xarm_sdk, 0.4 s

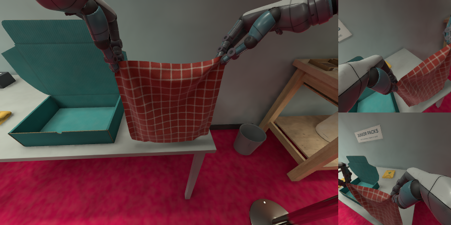R 602 -192 359, -8 64 -77, 99 13 0, 0, tips 19 56 151, 30 68 154, 6 67 154. L 598 98 357, -1 -14 -99, -99 15 -1, 0, tips 17 -51 154, 27 -64 155, 6 -61 155. Base. Head -5 42. Camera 248 -7 490, 74 -7 -67, -9 -100 0
right.set_servo_cartesian([602.5, -192.2, 359.4, -179.8, -40.0, 97.2])
right.set_gripper_position(0)
right.move_thumb(19.1, 56.2, 150.6)
right.move_index(29.5, 68.0, 154.1)
right.move_middle(5.6, 66.8, 153.8)
left.set_servo_cartesian([598.1, 98.4, 356.6, -179.4, -8.0, -98.5])
left.set_gripper_position(0)
left.move_thumb(17.4, -50.9, 153.8)
left.move_index(27.2, -63.7, 155.0)
left.move_middle(5.7, -61.4, 154.6)
base.move(0.0, 0.0, 0.0)
head.move(-5.1, 42.1)

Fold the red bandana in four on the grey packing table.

right.set_servo_cartesian([602.2, -192.3, 359.5, -179.7, -40.0, 97.1])
right.move_thumb(24.7, 75.9, 142.1)
right.move_index(29.6, 51.1, 146.7)
right.move_middle(6.2, 60.3, 150.2)
left.set_servo_cartesian([596.8, 99.4, 357.8, -179.4, -8.0, -98.5])
left.move_thumb(25.1, -82.9, 140.8)
left.move_index(29.0, -44.2, 146.1)
left.move_middle(6.8, -51.1, 149.3)
head.move(-5.2, 41.9)
